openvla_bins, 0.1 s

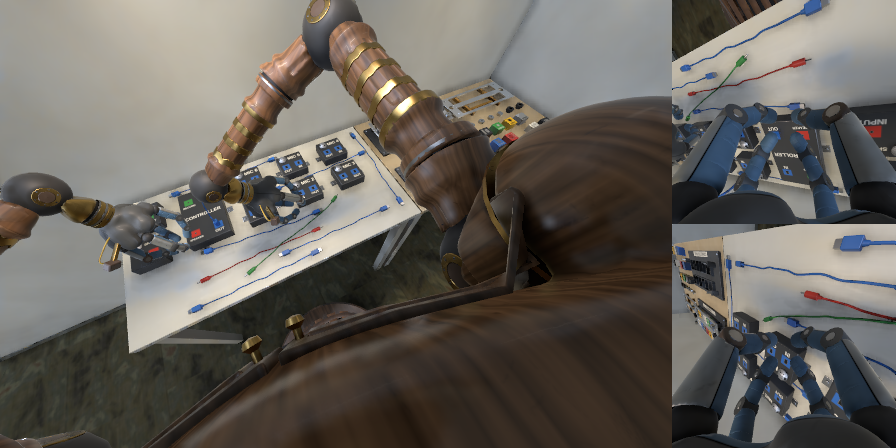R -140 -73 768, 59 6 81, -81 3 59, 35, tips 0 -27 179, 27 0 178, 0 27 179, -27 0 179. L -467 53 666, 33 39 86, -51 84 -18, 36, tips 0 28 179, 27 0 179, 0 -27 179, -27 -1 178. Base. Camera 758, 0 -47 -88

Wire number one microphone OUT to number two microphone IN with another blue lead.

129 129 131 130 131 125 46 128 128 128 128 128 128 128 128 128 128 128 128 128 128 128 128 128 128 46 128 128 128 128 128 128 128 128 128 128 128 128 128 128 128
